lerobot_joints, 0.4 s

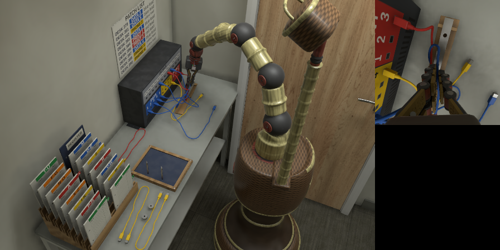R joints 43 22 31 76 9 46 29, 537 -434 901, 15 2 -99, -97 -20 -15, 2. Torso joints 167. Camera 165 1292 2308, 15 -69 -71, -98 -22 0
{"j1.pos": 43.3, "j2.pos": 22.4, "j3.pos": 30.5, "j4.pos": 76.1, "j5.pos": 9.2, "j6.pos": 45.8, "j7.pos": 29.0, "grip.pos": 2, "t1.pos": 166.7}

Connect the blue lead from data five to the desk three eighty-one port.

{"j1.pos": 44.8, "j2.pos": 23.3, "j3.pos": 30.0, "j4.pos": 75.0, "j5.pos": 9.0, "j6.pos": 47.0, "j7.pos": 26.3, "grip.pos": 0, "t1.pos": 166.7}
